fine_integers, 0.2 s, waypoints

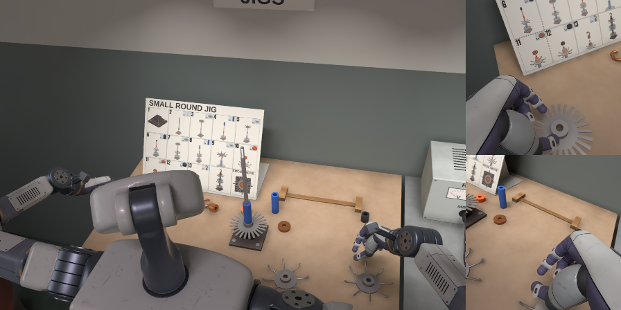R 444 -316 106, -10 46 -88, 97 22 0, 2, tips 15 33 123, 16 59 125, 6 43 70, -9 40 62, -21 40 56. L 504 438 59, -3 -47 -88, -100 7 0, 21, tips 15 -22 124, 15 -72 126, 7 -44 74, -10 -40 66, -21 -40 59. Base. Camera -361 -301 1075, 73 27 -63, 29 -95 -8
44431,-31609,10630,-17009,-21366,-4270,243,1524,3337,12326,1580,5890,12461,634,4269,6955,-939,4045,6207,-2107,3951,5640,50406,43843,5897,18773,-20065,4661,2061,1529,-2211,12439,1526,-7192,12564,651,-4352,7401,-977,-4038,6607,-2150,-3957,5913,0,0,0

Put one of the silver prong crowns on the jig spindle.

44550,-31342,10946,-16882,-21419,-4228,134,1523,3498,12470,1586,5706,12593,625,4336,7408,-953,4066,6587,-2104,3940,6006,50427,43824,5892,18771,-20064,4662,2063,1513,-2202,12439,1523,-7160,12563,648,-4390,7351,-978,-4043,6615,-2164,-3969,5866,2,-21,-1
